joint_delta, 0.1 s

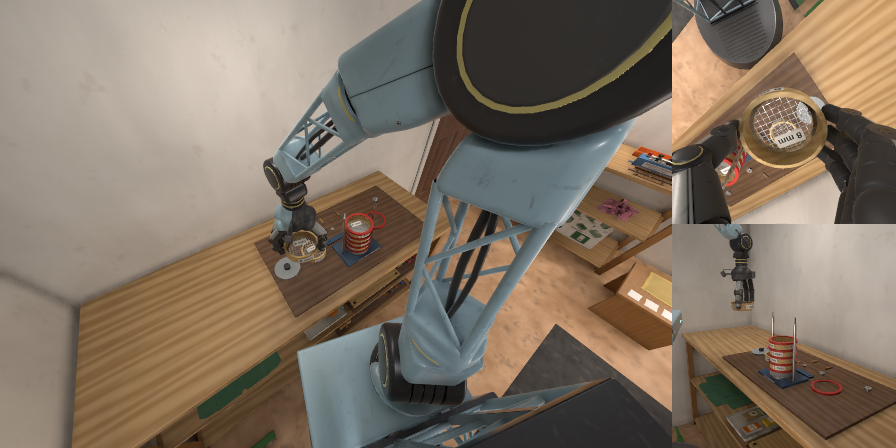R joints 20 4 43 130 -4 46 -41, 464 161 307, 0 0 -100, 40 92 0, 106, tips 0 -67 176, 30 57 178, 0 62 178, -30 55 178. Torso joints 515. Head -17 48. Camera 15 181 884, 64 -20 -74, -29 -96 0

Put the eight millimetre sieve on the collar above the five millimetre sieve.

R535492467478507527462485t500509501i500496500m500491500r500497500
